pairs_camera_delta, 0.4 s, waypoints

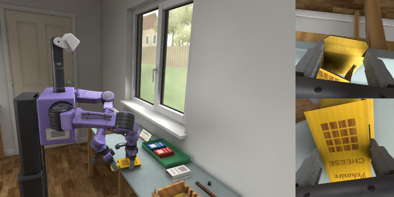R -121 424 1262, -12 91 39, -37 -41 83, 77. L -217 441 1246, 42 82 39, -40 -22 89, 69. Base. Camera 1486, 4 -98 -22

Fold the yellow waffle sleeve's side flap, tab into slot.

R: position x=-7 y=-3 z=+16 rotation rx=-8.3 ry=+0.3 rz=-3.3 grip=-1 | L: position x=+0 y=+0 z=+0 rotation rx=-0.1 ry=-0.1 rz=-0.1 grip=-3 | base forward=+0 left=+0 turn_left=+0.0
